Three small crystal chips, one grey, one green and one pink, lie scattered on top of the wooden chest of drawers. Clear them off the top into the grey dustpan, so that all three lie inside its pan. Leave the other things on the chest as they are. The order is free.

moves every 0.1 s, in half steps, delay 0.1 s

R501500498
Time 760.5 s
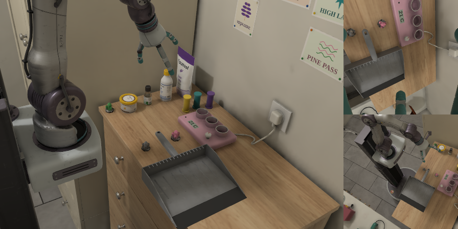C535 R501611482533589532594472481119t500431623i559534623m441534623e445539427

hold
Re501494504
R503502497e505486505
Re508478508
Re509474510
Re512470511
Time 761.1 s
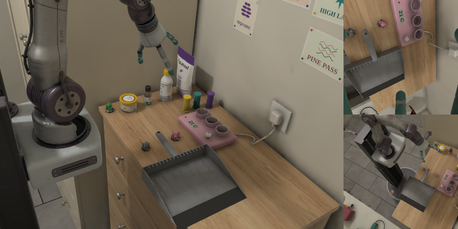C535 R501612482533589532594472481119t500431623i559534623m441534623e446537428

Re515466515
Re517462516
Re518462520
Re520462519
Re521464521
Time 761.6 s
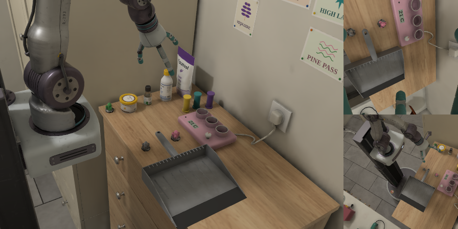C535 R501612482533589532594472481119t500431623i559534623m441534623e450528432

Re523464523
Re523466523
Re521470521
Re518476518
Re515482515
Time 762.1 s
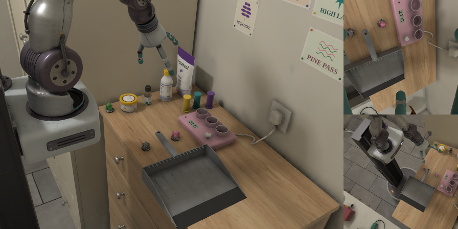C535 R501612482533589532594472481119t500431623i559534623m441534623e456519438

R499498496e512486511
Re506490507
R501498498
hold
hold
hold
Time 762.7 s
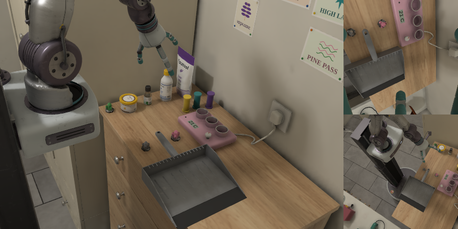C535 R501612482533589532594472481119t500431623i559534623m441534623e458516440

R484512511500494500500t500509500i491495500m509495500
R465528524501486502500t500512500i490494500m510494500
R449546539502480501500t500511500i491495500m509495500
R437556549502476501500t500508499i491495499m509495499
R428562554502476501500t500506500i491495500m509495500
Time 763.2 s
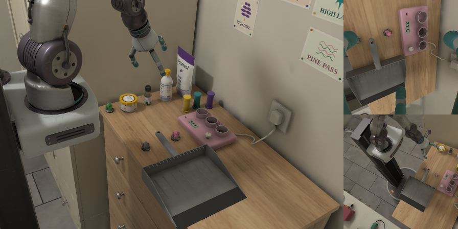C535 R494618488529589536596472490100t500444623i549528624m451528624e460518445

R426562554503476503500t500505500i490494500m510494500
R426564554503476503500t500505500i490494500m510494500
R426566554503476503500t500507500i490494500m510494500
R426568554503478503500t500508500i491495500m509495500
R428570554505478503500t500508500i496498500m504498500
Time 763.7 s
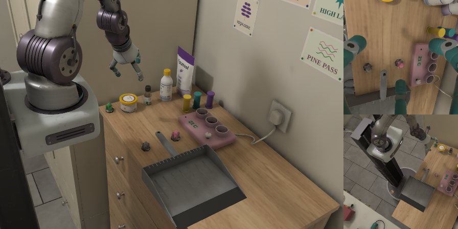C535 R476635503519589542596475510071t500453623i534520623m466520623e461528465

R428572554503480503500t500508500i497498500m503498500
R431572551503480503500t500508500
R435576550503480503500t500508499i487493497m513493497
R438578547502482501500t500503500i499500500m501500500
R445580542501484502500t500501500
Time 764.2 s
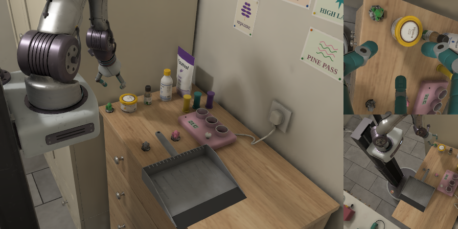C535 R460655517510588546593476527049t500465623i526515622m474515622e454546484

R455576538501486502500
R468566528502490501500
R482554518
R493530506
R500510500500498500500
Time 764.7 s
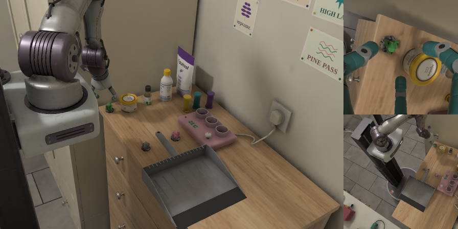C535 R451672525505588547591476534056t500465623i530517623m470517623e448564493

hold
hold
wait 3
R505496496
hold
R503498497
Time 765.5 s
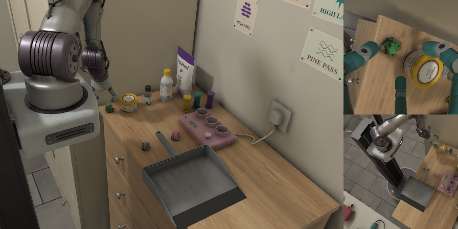C535 R451672525505588547591476535056t500465623i530517623m470517623e448565494

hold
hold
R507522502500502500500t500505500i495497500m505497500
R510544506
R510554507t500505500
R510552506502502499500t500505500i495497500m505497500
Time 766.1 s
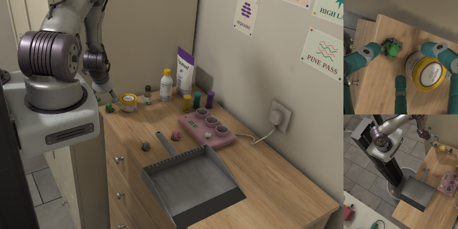C535 R452676526505588547591476534049t500469623i527516623m473515623e448570495

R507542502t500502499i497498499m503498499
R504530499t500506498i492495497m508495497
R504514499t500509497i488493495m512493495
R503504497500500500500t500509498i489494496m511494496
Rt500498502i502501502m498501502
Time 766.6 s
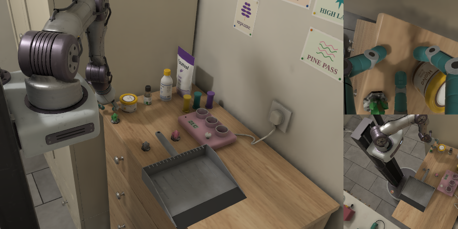C535 R453686527506588547591476533030t500477621i518510621m482510621e449580496

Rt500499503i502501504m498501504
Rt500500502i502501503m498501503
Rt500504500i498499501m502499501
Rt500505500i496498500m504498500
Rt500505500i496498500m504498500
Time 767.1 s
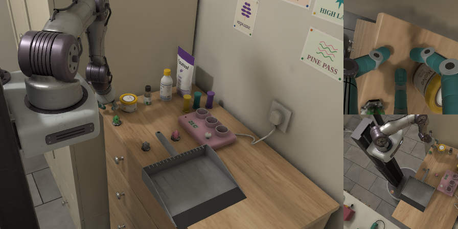C535 R453686527506588547591476533025t500480623i516509623m484509623e449580496

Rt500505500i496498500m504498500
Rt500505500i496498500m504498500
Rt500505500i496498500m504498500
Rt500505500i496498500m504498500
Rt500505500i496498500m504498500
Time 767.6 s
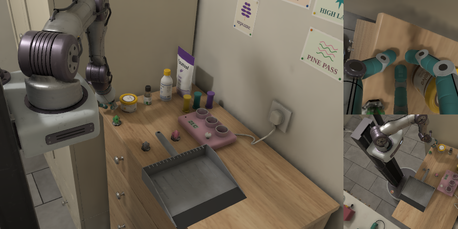C535 R453686527506588547591476533011t500487623i511506623m489506623e449580496

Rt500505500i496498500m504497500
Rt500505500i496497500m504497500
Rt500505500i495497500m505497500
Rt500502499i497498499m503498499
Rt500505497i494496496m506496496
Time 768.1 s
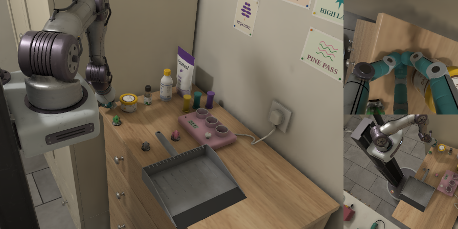C535 R453686527506588547591476533000t500494624i506503624m494503624e449580496

Rt500506497i493496496m507496496
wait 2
R504476493t500502499i497498498m503498498
R506452484498502501500t500489501i508505500m492505500
R512434463498506501500t500477500i520512500m480512500
R521432442498508501500t500474500i524514500m476514500
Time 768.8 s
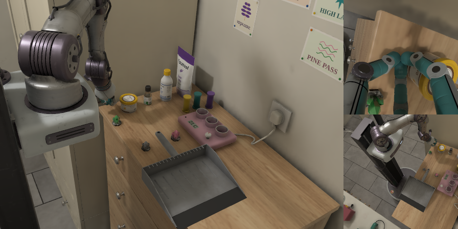C535 R454680525506588546592476533007t500489624i508505623m492505623e450575495

R531448427496510501500t500481499
R534470422496514501500m490506499
R533492433496512501500
R525508449498510501500
R517510470
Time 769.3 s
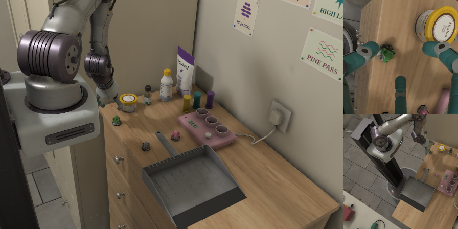C535 R460671508510589544594477524055t500466623i530517624m470517623e455564492

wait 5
R503500497
R503500497500500500500
hold
R503500497
hold
R503504497t500505500i495497500m504498500
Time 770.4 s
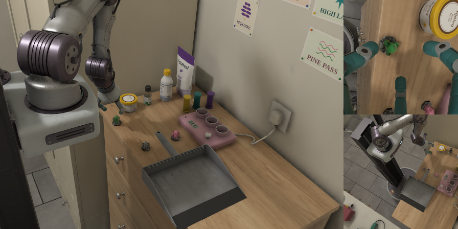C535 R461672506511589543595477522056t500466623i530517624m470517623e458566492

R504520499
R506540500500502500500t500505500m504498500
R509552502t500505500i495497500m504498500
R509552502m504498500
R506542500t500503499i496498499m503498499
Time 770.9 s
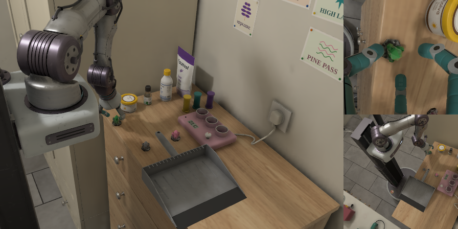C535 R462681507511590543595477522043t500472623i524514624m475515623e459573494

R504528499t500507498i491495497m508495498
R503514497t500501500i499500500m501499500
hold
Rt500497501
Rt500504500i496498500m503498500
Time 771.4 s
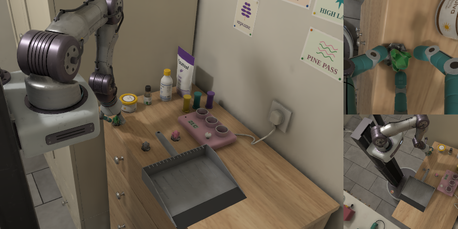C535 R463686507512590543595477522036t500475623i521512623m478512623e459580494

Rm503498500
Rt500505500m504498500
Rt500504500i496498500m503498500
Rt500504500i496498500m503498500
Rt500505500i496498500m503498500
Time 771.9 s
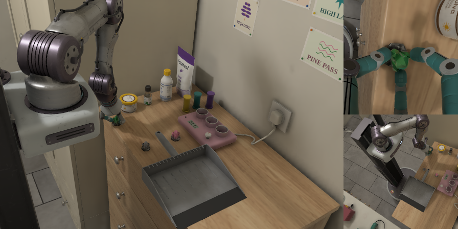C535 R463686507512590543595477522025t500481623i516509623m482510623e459580494

Rt500505500i496498500m503498500
Rt500505500i496498500m503498500
Rt500505500i496497500m504498500
Rt500503500i495497500m499500500
Rt500503498i496498497m503498498
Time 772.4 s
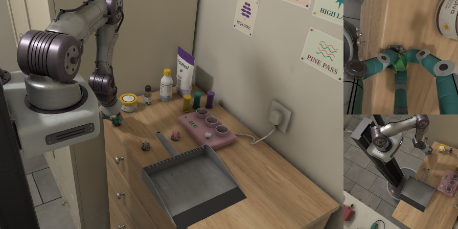C535 R463686507512590543595477522015t500487624i512507624m486508623e459580494

Rt500506497i492495495m508496496
Rt500507496i490495494m511494495
hold
Rt500505498i494497497m507496497
hold
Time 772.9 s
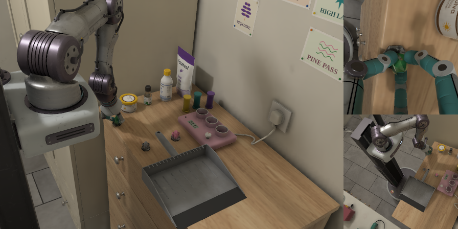C535 R463686507512590543595477522012t500489623i510506622m486508622e459580494

hold
R505478495500502500500
R511454487500504500500
R523432473500510500500
R540424458502518499500t500506497i493497496m508495496
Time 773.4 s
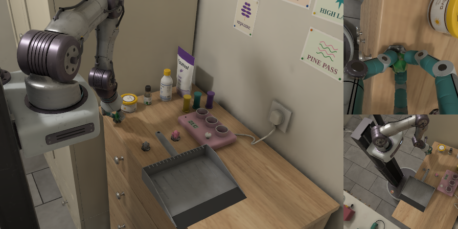C535 R464680505512590543595477520013t500488623i510506622m486508623e460576494

R559428444502524499500t500507496i492496495m510494495
R571440434500530500500t500508496i491495495m511493494
R579452428500536500500i491496495m511493494
R585464424500538500500i492496496
R585472426498540501500i492496496
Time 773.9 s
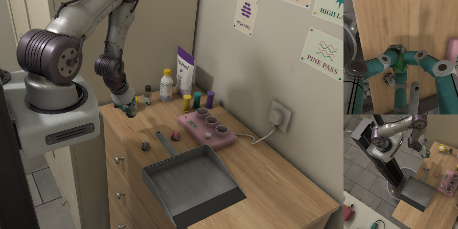C535 R479664490523589539597478495012t500489622i510506622m487508622e473561485

R585480426496540501500
R585486426498540501500
R586492424499540498500
R586498422501540498500
R588502421503540495500
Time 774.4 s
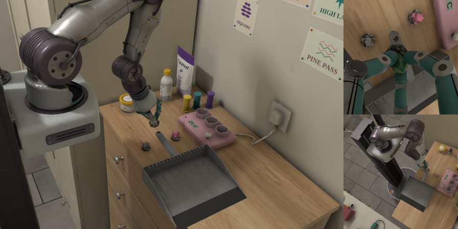C535 R499660473534590528590478462012t500489622i510506622m487508622e490555468

R590508421503540495500
R591514418501538498500
R591520418499536498500i492497496m510492494
R590526421500534500500i492497496m510492494
R589536425499532498500i492497496m510492494
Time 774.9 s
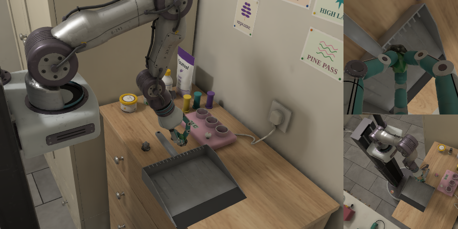C535 R522663454544589516572477435012t500489622i510506622m487508622e504557449

R584544429499528498500i492497496m510492494
R575554435499522498500i492497496m510492494
R566560446499518498500i492497496m510492494
R551562461499512498500i492497496m510492494
R534558474499508498500i492497496m510492494
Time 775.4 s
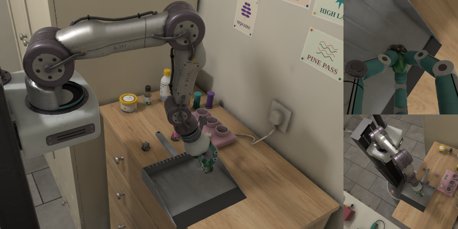C535 R541676439546588507557477421012t500489622i510506622m487508622e512568436

R518546484i492497497m510492494
R508532492500502500500t499508496i492497497m510492494
R503516495t499508496i492497497m511492494
Rt499505497i496499498m508494495
Ri495499498m507494496
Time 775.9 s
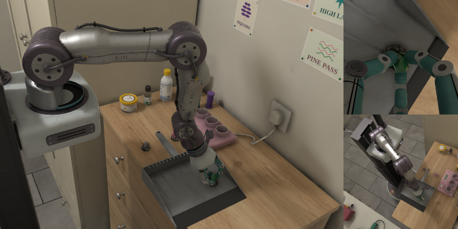C535 R545685436547588506555476420012t500489622i510506623m487508622e514579433

Rt499506497i493498497m508493495
Rt499505498i495499498m507494496
Ri495499498m507494496
R498502499i495499498m507494496
R496502499i495499497m507494496
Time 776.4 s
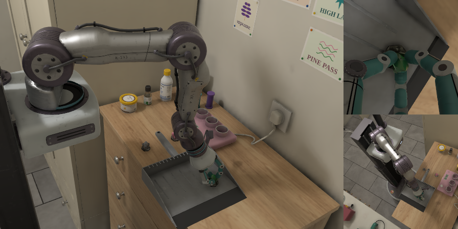C535 R545685436547588506555476420013t500488622i511506623m487507622e514579433

Ri494498497m507494496
R498500501t499506497i492497496m508493496
Rt499507497i490496496m509493495
Ri490496495m509493495
Rt500504499i495498498m505496498
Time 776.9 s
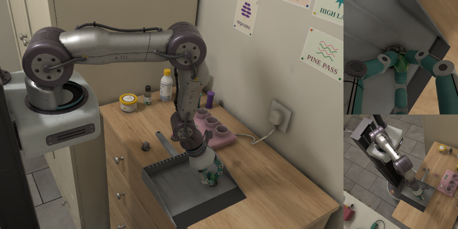C535 R545685437547588506555476420012t500489622i511506623m487507622e514579433

Rt500499500i501500500m500500501
Rt500498500i502501500m498501500
Rt500496500i504502500m497502500
R499500498t500490500i508505500m492505500
Rt500490501
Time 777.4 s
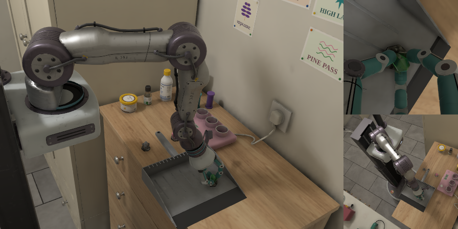C535 R545685437547588506555476420018t500486622i514508623m485509622e514579433

Rm496502501
hold
hold
hold
R493476506500498500500t500488500i510506500m490506500
R484456517500494500500
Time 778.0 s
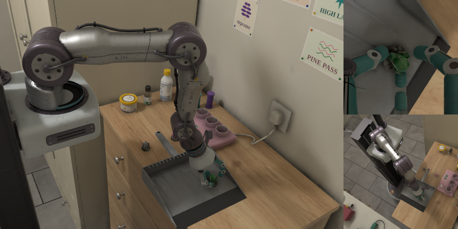C535 R545685437547588506555476420034t500476623i521512623m480512623e514579433

R470446542500488500500
R460450563500480500500
R452458580500474500500
R448468587500472500500
R447478592500470500500
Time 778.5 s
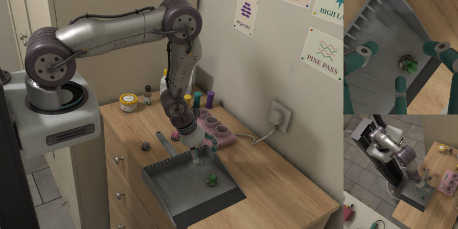C535 R536673451545588513567476430056t500465623i530517623m470517623e510567442

R446484594501468502500
R446490596501468502500
R446494596500468500500
R447498592502470499500
R451502584500472500500
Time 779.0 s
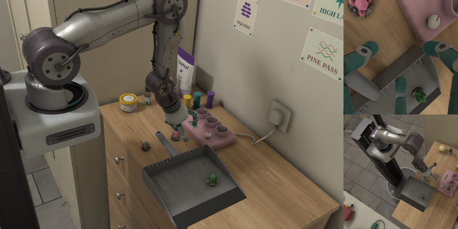C535 R523670475540588525584476451057t500465623i530517623m470518623e501563459

R461510569501478502500
R473514551501484502500
R483508528502492499500
R492502508
hold
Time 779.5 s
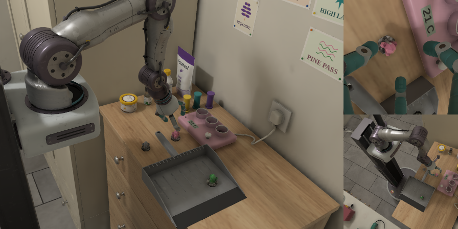C535 R516672489535588531590476464057t500465623i530517623m470518623e494565470

hold
R501520498t500505500i495497500m504497500
R506542498
R508554498t500505500m505497500
R505552496t500506500i495497500m505497500
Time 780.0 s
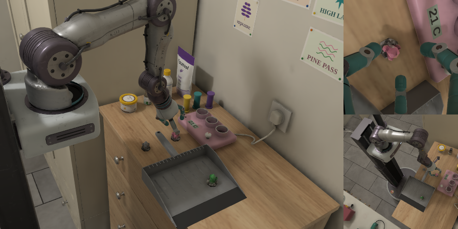C535 R516678489535588531590476464049t500469623i527515623m473516623e495570471

R503542497t500501500i498499500m501499500
R503530495t500505498i493496498m506497498
R503514495500502500500t500501500i499499500m501500500
R501504496t500505499i495497499m505497499
Rt500507498i493496497m508495497
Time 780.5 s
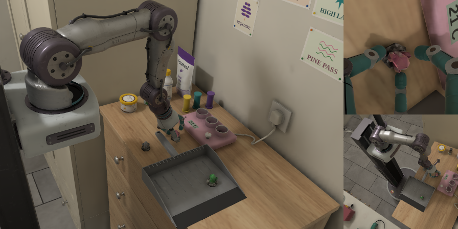C535 R517686489535588530590477463038t500474623i521512623m478513623e496580471

Rt500503500i497498500m503498500
Rt500502501i498499501m502499501
Rt500501502i499500502m500500502
Rt500503501i497498501m502499501
Rt500505500i496498500m503498500
Rt500505500i496497500m504498500
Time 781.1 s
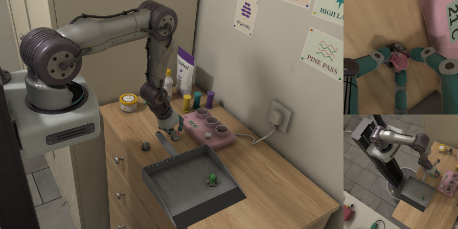C535 R517686489535588530590477463025t500481623i516509623m483510623e496580471

Rt500505500i495497500m504498500
Rt500505500m504498500
Rt500505500i495497500m504498500
Rt500501500i499500500m504498500
Rt500503499i496498498m503498499
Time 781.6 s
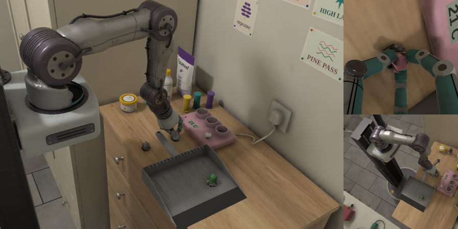C535 R517686489535588530590477463014t500487624i511507624m487507624e496579471

Rt500506497i492495495m507496496
Rt500508496i490494494m508495495
Ri491495495
Rm507496496
Rt500506497
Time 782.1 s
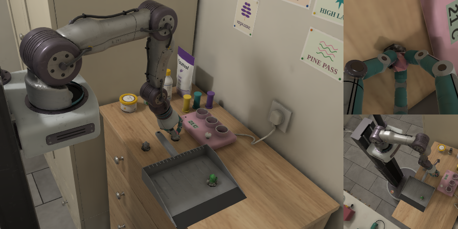C535 R517686489535588530590477463012t500488623i510506623m488507623e496579471

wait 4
R501498496
hold
hold
hold
R498476494
